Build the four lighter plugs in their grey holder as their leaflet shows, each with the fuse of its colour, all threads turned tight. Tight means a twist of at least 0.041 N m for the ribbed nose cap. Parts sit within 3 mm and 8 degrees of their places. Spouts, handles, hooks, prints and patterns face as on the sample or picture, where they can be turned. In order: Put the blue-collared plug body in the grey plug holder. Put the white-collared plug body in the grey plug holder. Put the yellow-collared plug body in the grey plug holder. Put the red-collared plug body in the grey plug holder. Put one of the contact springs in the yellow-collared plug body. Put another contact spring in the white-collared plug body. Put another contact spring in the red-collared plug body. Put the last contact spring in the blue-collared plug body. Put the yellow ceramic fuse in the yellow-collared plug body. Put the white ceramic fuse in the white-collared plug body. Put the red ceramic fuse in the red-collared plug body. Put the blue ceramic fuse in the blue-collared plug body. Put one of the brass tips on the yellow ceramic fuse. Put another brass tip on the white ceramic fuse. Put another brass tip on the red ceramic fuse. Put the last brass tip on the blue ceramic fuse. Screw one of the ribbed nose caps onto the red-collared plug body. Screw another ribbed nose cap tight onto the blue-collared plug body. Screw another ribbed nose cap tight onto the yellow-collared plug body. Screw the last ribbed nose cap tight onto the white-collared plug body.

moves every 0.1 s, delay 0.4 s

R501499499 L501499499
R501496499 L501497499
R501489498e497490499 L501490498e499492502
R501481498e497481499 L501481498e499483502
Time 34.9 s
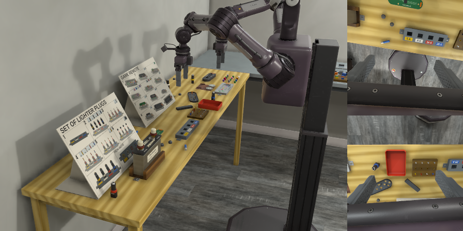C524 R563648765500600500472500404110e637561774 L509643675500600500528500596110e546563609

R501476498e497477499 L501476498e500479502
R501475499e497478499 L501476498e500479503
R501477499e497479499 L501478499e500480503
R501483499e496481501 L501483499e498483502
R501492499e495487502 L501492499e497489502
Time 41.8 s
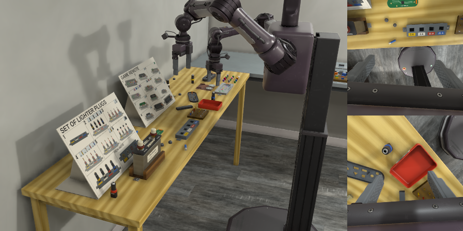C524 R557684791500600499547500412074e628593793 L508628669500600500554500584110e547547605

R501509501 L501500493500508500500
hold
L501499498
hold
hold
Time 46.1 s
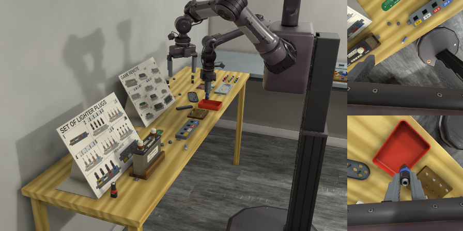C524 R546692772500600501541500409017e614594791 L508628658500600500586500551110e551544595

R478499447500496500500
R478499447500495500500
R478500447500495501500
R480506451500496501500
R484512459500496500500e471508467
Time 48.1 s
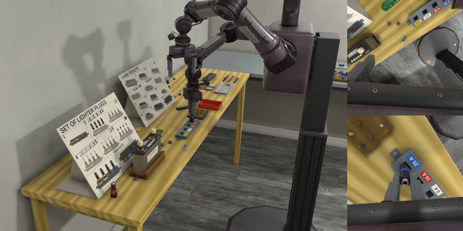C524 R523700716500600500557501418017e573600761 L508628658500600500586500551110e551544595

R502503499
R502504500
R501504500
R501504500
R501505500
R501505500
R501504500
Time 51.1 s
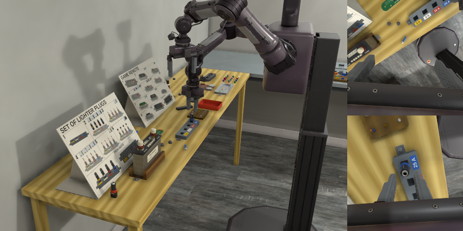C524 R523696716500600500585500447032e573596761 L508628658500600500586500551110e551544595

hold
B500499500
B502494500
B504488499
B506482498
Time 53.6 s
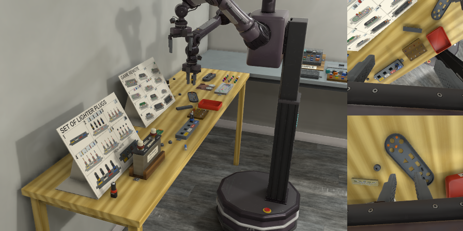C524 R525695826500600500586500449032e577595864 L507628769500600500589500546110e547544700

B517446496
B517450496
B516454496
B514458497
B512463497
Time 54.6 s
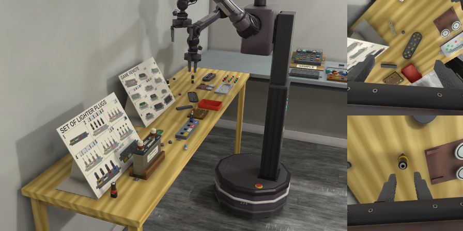C524 R529695891500600500584500446032e583595929 L509628835500600500590500543110e547544766

hold
hold
hold
hold
hold
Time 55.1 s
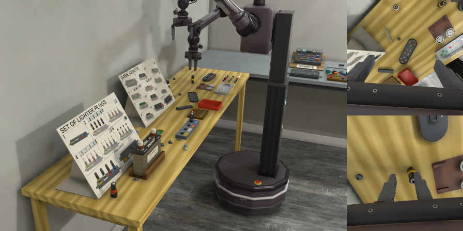C524 R530695900500600500584500445032e584594940 L510628844500600500591500542110e547544777

hold
R501497491 L503499495500508500500
R502495482500500500504 L504499488500517500500
R502501482 L504499485500519500500
R501509489 L504500486499517500500
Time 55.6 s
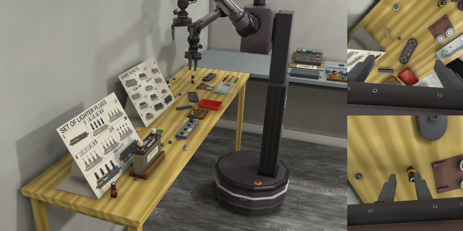C524 R530695899500600500584500445032e584595940 L510628843500600501591500542110e547544777

R501508496 L502500492500510500500
R501503500 L501500498500503500500
hold
L502499501
hold
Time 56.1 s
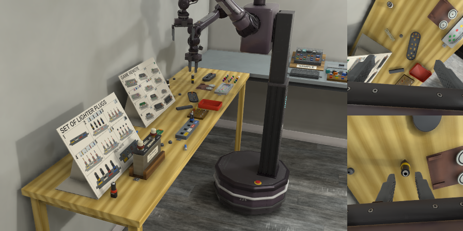C524 R530697893500600500584500445036e581596937 L511628837500600500599500516110e549543773

hold
hold
hold
hold
hold
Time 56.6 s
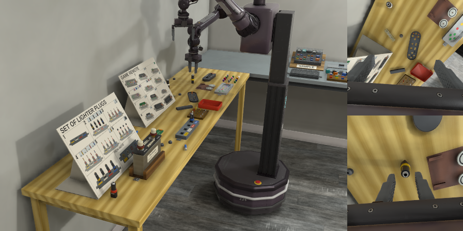C524 R530697893500600500584500445036e581596936 L511628837500600500599500515110e549543772

L502499501
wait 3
R501505499500499500500
R501511499
R501515499
R501515499
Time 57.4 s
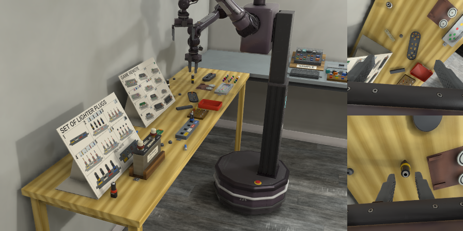C524 R530697893500600500584500445036e581596936 L511628838500600500599500515110e549543772

R501512499
R501508500499500501500
R502504501
hold
hold
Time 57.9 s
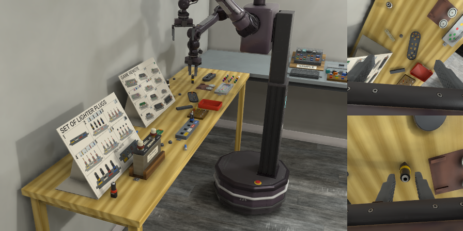C524 R530703893500600500584500446036e580600935 L511628838500600500599500515110e549543772

R501499499500500500478
hold
hold
hold
hold
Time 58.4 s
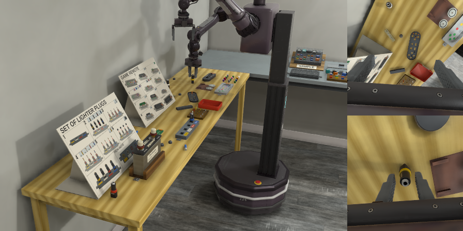C524 R530706893500600499584500446036e580601935 L511628838500600500599500515110e549543772

hold
hold
R501499500500500500495
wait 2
R501490501501496500500 L498509504500501500460
R502480501501490500500 L494520509500501500460
R504472505500478500500e503476504 L488534514500501501460e478520519
R506467509500466500500 L484545518500502501500e473528524
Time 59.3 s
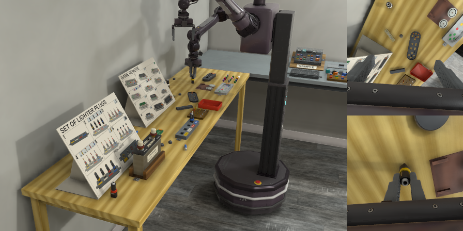C524 R530706892500600499584500446017e580601935 L511628838500600500599500515110e549543772

R509468515500459500500 L482551521500503500500e471535527
R513473519500457500500 L481553523501502500460e472541528
R514478521500458500500 L481554523501502501460e477542530
R513483520500462500500 L481553522500502501468e482543532
R511489516500471500500 L481553522500502501500e486545534
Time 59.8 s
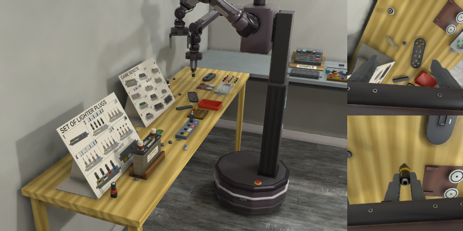C524 R532692895499600500599501484017e582591938 L505645844500600499599500512090e541551779

R507493510501481499500 L481553522501503501500e491545536
R503496504501491499500 L482552520e496546535
R502498500500498500500 L484548517501502501500e501544534
L490537511
L496524504
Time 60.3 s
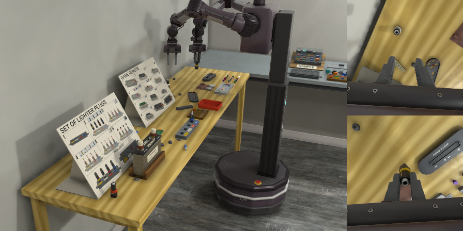C524 R538683906500600500587501550017e591579945 L493676857500600499600500508036e529574795

R501499499 L500511500
L501503499
L501499499500500500500
hold
hold
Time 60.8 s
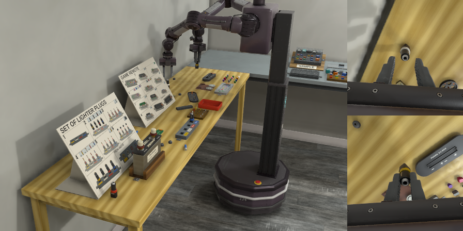C524 R538682907500600500584500554017e592578945 L487697863500600500600500505036e528592809

hold
hold
L501499498
R502499498
L501499498
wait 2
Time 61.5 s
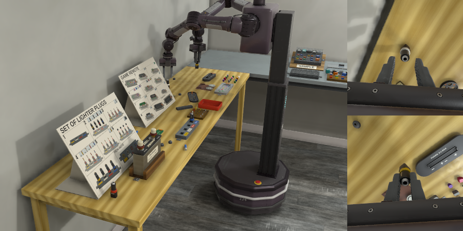C524 R538683907500600500584500554017e592578945 L487697863500600500600500505036e528593809

hold
L502505499
L502511499
L502514499
L501515499e502518507
L501512499e502519505
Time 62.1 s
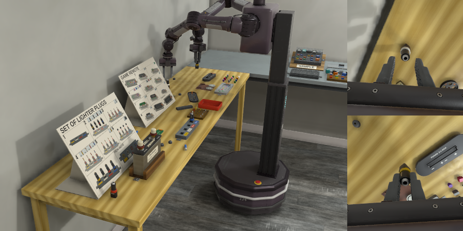C524 R538682906500600500584500554017e592578945 L487697863500600500600500505036e528593809

L502508498e502514503
L501504498
hold
hold
L502499499500500500477
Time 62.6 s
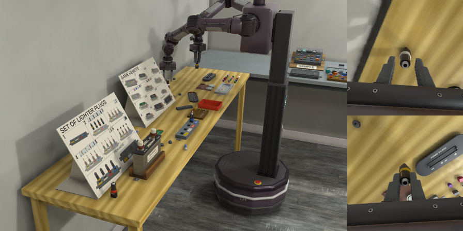C524 R538682906500600500584500554017e592578945 L487704863500600500600500505036e529600810

hold
hold
hold
hold
hold
hold
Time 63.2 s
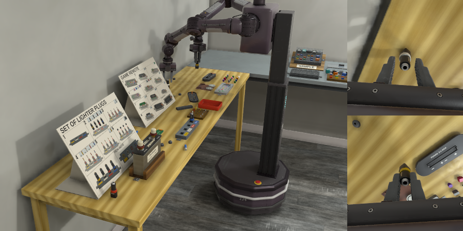C524 R538682906500600500584500554017e592578945 L487705863500600500600500505034e529601810

L501499498500500500495
hold
hold
L502499499
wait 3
L501489499500502501500
L504478498500506501500
L515469493500516500500
L528467487500526499500
R501499499 L541478482500532499500
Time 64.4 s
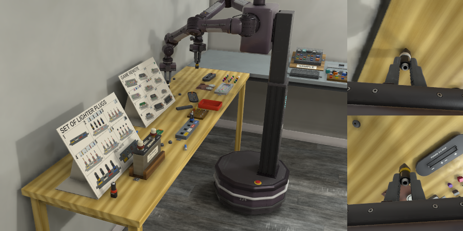C524 R538682906500600500584500554017e592578945 L487705863500600500600500505017e529601810

L551492478500535500500e498478473
L552499477500534500500e500482477
L548500480500531499500
L537501485499524499500
L524500490499515500500
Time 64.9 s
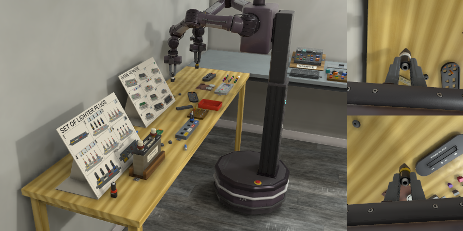C524 R538682906500600500584500554017e592578945 L498692859500600500595500469017e526588798

L512500495500507500500
hold
hold
hold
hold
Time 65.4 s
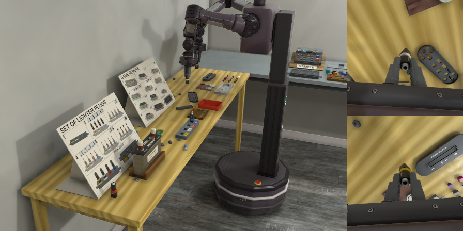C524 R538682906500600500584500554017e592579945 L520692850499600500568500426017e527581788

L501500500
L501500501
hold
hold
hold
B500502500
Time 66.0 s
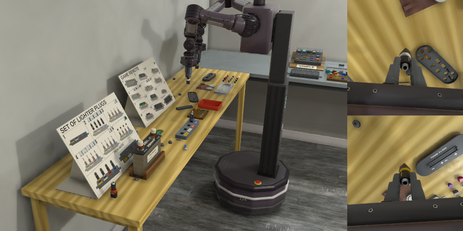C524 R538682906500600500584500554017e592579945 L521692850500600500566500425017e527581788

B499506500
B497511500
B496517500
B495522500
B494528500
B493533500
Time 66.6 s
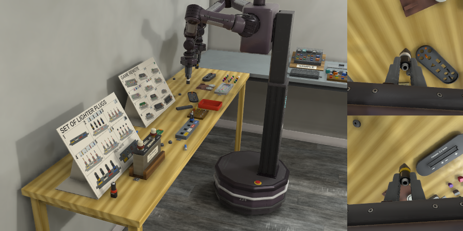C524 R538683906500600500584500554017e592579944 L521692849499600500566500425017e526581787

B492538500
B491543500
B490547500
B489551499
B488554499
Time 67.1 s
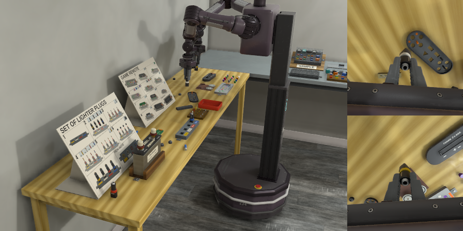C524 R536682892500600500584500554017e589579930 L519692835499600500566500425017e524581773

B487558500
B487560500
B487563500
B486565500
B485566500
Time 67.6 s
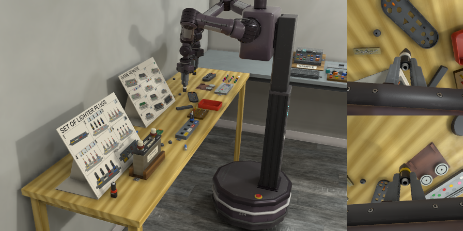C524 R531683865500600500584500554017e585579903 L514692808500600500566500425017e520581746

B485567499
B486567499
B486567500
B485567500
B485566500
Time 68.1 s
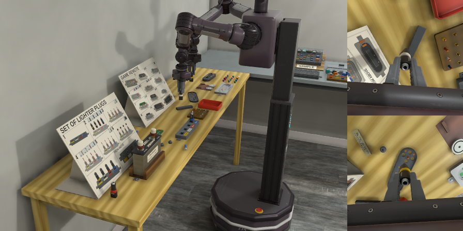C524 R525683829500600500584500554017e579579867 L508692772500600500566500425017e514581710

B486565500
B487563500
B487560499
B488557499
B488554500
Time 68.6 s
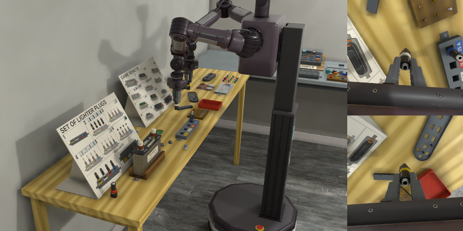C524 R519683791500600500585500553017e573579829 L502692734500600500566500425017e507581672

B489551500
B490546500
B491542500
B492537500
B493533499
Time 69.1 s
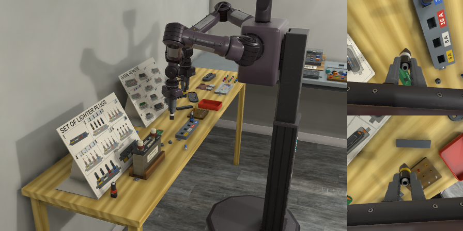C524 R513682757500600500585500553017e567579796 L496692701500600500566500425017e501581639

B494527499
B495522500
B496516500
B498511500
B499505500
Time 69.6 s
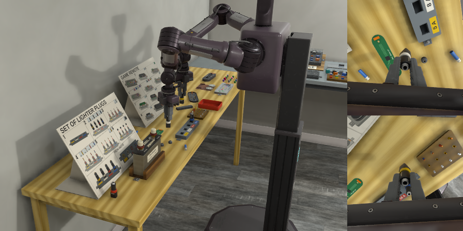C524 R510682734500600500585500553017e564579773 L492692678500600500566501425017e498581616

hold
hold
hold
hold
hold
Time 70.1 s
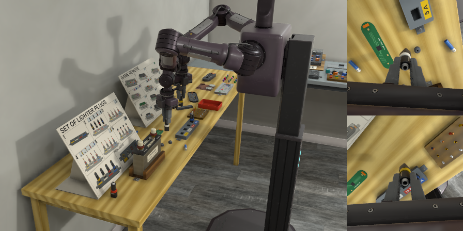C524 R508682726500600500585500553017e562579765 L491692670500600500566501425017e496581608

R503499504500493500500 L504498502500508500500
R506499512500485500500 L508498506500518500500
R510499521500475500500 L514498512500530500500
R512499527500466500500 L519498516500539500500
R514499532500461500500e519501514 L521498518500544500500e506490526
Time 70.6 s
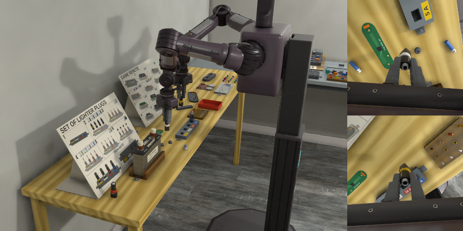C524 R508682726500600500585500553017e563579765 L491692670500600500566500425017e496581608

R515500533500459500500e523509518 L522499519500547500500e508488529
R514500531500460500500e522509516 L522499518500548500500e509490529
R512499528500464500500e519508512 L522500518500548500500e507497524
R510499520501473500500 L520501517501548500500e506502521
R506499512501482500500 L520503516501547500500
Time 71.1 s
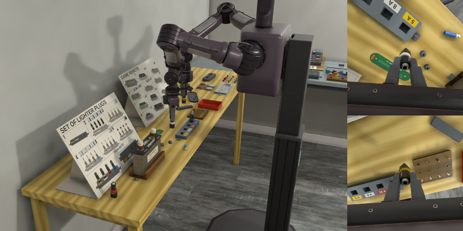C524 R513682739500600500546500589017e571577771 L499691677500600500511500401017e498577617

R502499505501491500500 L517507514500545500500
R501499500 L514512511500541500500e505509519
R501499499500500500500 L509515507501529500500e500514510
L504515502501516500500e500513508
L501509499
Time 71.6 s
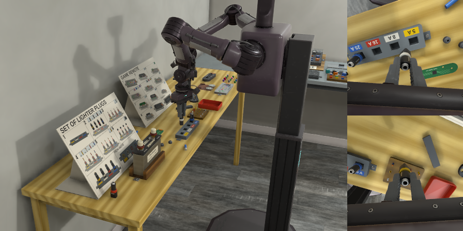C524 R519683753500600500489500599017e580579777 L510692688500600500427500432017e502574631

L500502498500501500500
L501499498
hold
hold
L500501499
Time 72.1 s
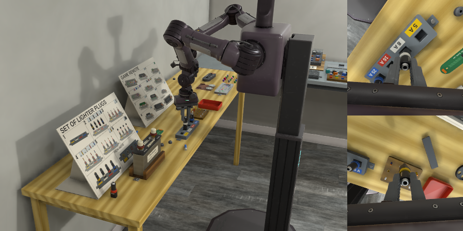C524 R519683753500600500487500599017e581579777 L514699692500600501404500472017e504578637

L500504499
L501505499
L501504499
L500503499
L501504498
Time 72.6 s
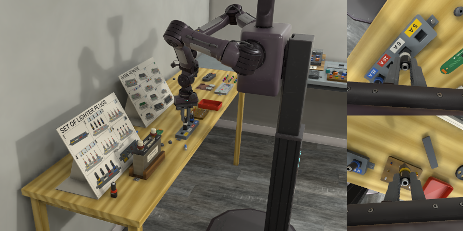C524 R519683753500600500487500599017e581579777 L514700692500600500404500472017e504579637

L501505499
L501504499
L501504499
L501503498
L501501498
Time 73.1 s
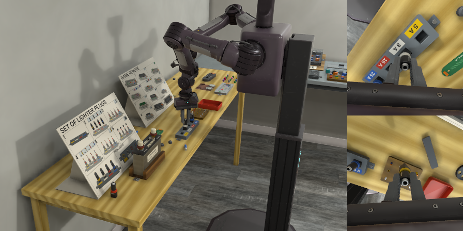C524 R519683753500600500487500599017e581579777 L514703692500600500404500472017e504581638

hold
L501500499
hold
L501500499500500500515
hold
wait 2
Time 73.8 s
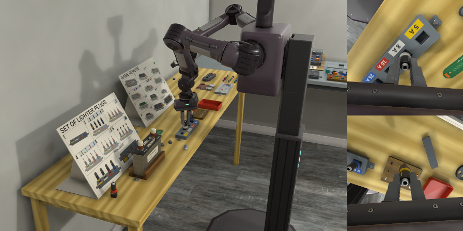C524 R519682753500600500487500599017e581579777 L514705692500600500404500472017e503582639

hold
hold
L500497499
L500489499
R501499497500499500500 L500481497
R500499489500498500500 L495475488500498500500
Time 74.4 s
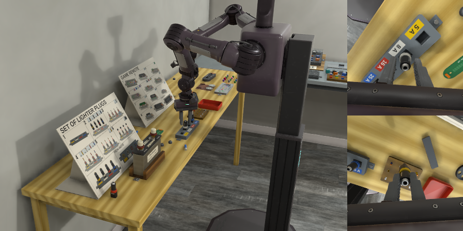C524 R519683753500600500487500599017e581579777 L514705692500600500404500472032e503582639

R498500478500496500500 L489471477500497500504
R495501464500494500500 L482472463500496500500
R493501453500492501500 L477474453500494500500e491485449
R493502446500491500500 L475476449500494500500e489497436
R492503443500491500500 L475476448500494500500e494501435
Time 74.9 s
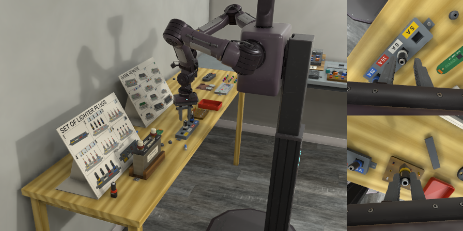C524 R519683750500600500485500599017e580579777 L512696689500600500404500471032e503577635

R493503443500491500500 L475476448499494500500e501502437
R493502444500491500500 L475476450499494500500e506506439
R493502444499490500500 L475476450499494500500e511507441
R493503444499490501500 L475477449500494500500e517502447
R493505444500491501500 L474482448500494500500
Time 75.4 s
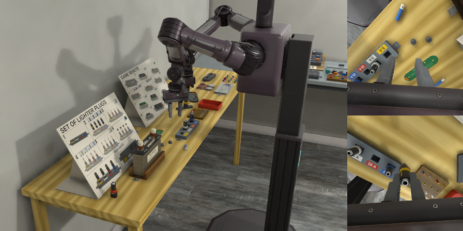C524 R515684723500600500469500595017e565579768 L499682663500600501408500460036e499570604

R494508446500491500500 L473488447499494500500
R495518457500492500500 L473494447499494500500
R496527469499493501500 L473497447499494500500
R499527484499496501500 L473498447499494500500e517509475
R501520496500498500500 L474499447499494500500e515509480
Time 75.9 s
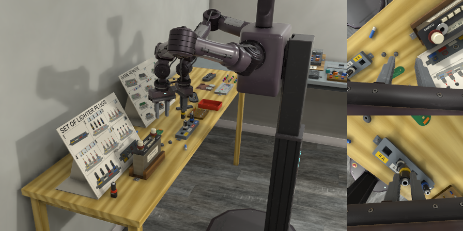C524 R511687691500600500453500588017e548582748 L485670634500600501413500450036e508573571

R502510502500499500500 L474499448499493501500e513512483
R501502501 L473499447500493501500e510516486
L473500445500494500500e506510492
L473503446499494500500e501505498
L473510449499494501500e497508501
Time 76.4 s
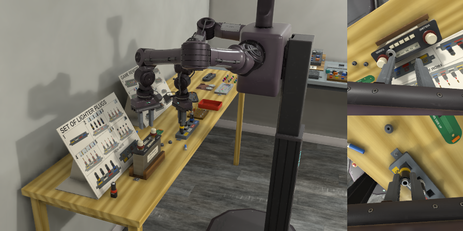C524 R509699679500600500445500583017e541591735 L470669603500600500420501440036e519579554

L475520452499494501500e492510505
L477529455499494501500e486512510
L478534459499495501500e482515514
L480538462499495501500e479519518
L483537468499496501500e478520520
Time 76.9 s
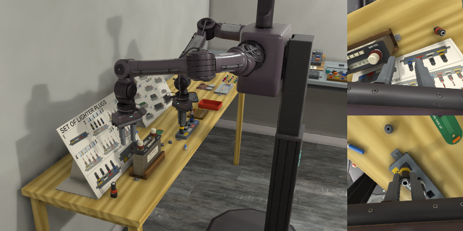C524 R509699679500600500445500583017e541591735 L455673573500600501428501431036e523586549

L490531481500497501500e483520517
R502500501 L496522494
L499511500
hold
hold
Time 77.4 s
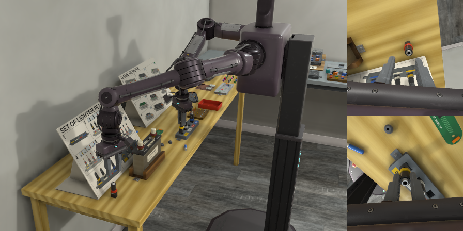C524 R509699679500600500445500583017e541591735 L445693551501600500435500424036e515594555

hold
L502499501
hold
R502499502
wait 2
R501500501
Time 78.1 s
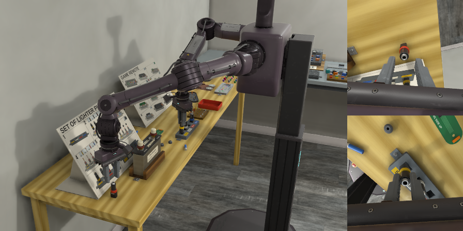C524 R509699679500600500445500583017e541591735 L444697550500600500435500424036e513598557

hold
hold
R501500501
R501502502500501500500
R502504502
R502504501
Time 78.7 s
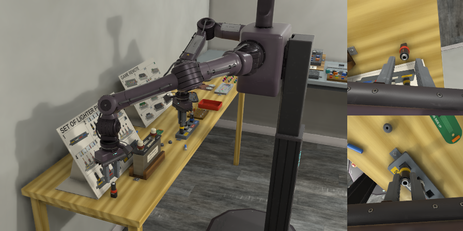C524 R509700680500600500445500583017e541591735 L444697550500600500435500424036e513598557

R501504500
R501504500
R502504500
R502504500
R501504501
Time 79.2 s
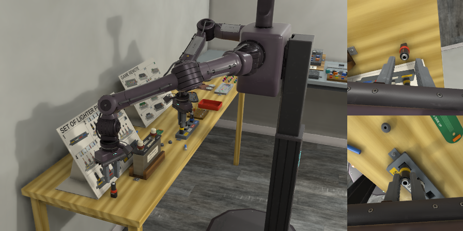C524 R509701680500600500445500584017e541592735 L444697550500600500435500424036e513598557

R501503501
R501502500
hold
hold
hold
